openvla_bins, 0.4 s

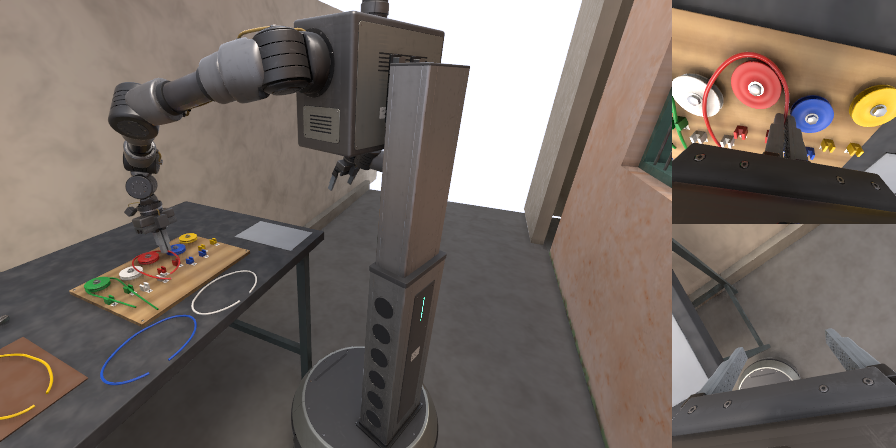R 21 -172 1370, -31 70 65, 70 -29 65, 110. L -549 79 1020, 16 93 33, 47 -36 80, 4. Base. Camera 1353, 1 -91 -42

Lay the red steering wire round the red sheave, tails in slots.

128 128 128 128 128 128 255 138 137 118 131 118 128 0 128 128 128
